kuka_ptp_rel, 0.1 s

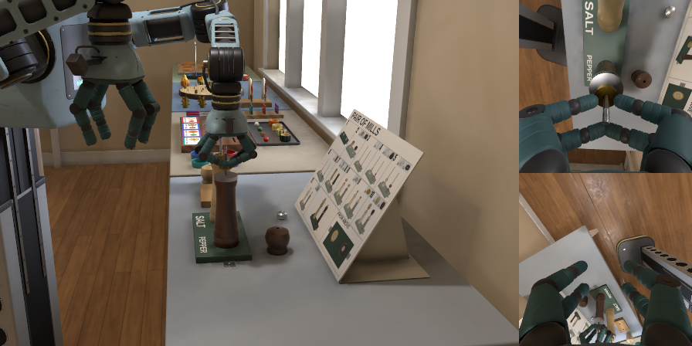R joints 115 95 -89 130 -74 111 51, 314 -361 342, 0 0 -100, -98 21 0, 48, tips 18 -32 131, 19 32 131, -19 32 131, -19 -32 131. L joints 100 6 -106 89 -79 76 97, 426 -48 191, 0 0 -100, 95 30 0, 16, tips 19 17 110, 19 -16 109, -19 -6 105, -19 5 105. Torso joints 754. Base. Camera 606 -1130 542, -10 95 -31, 99 11 1

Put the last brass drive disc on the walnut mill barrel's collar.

R: GRIP(48.0)
L: PTP_REL {A1 0.03, A2 -0.10, A3 -0.47, A4 -0.03, A5 0.08, A6 -0.47, A7 -0.02}
L: GRIP(1.6)
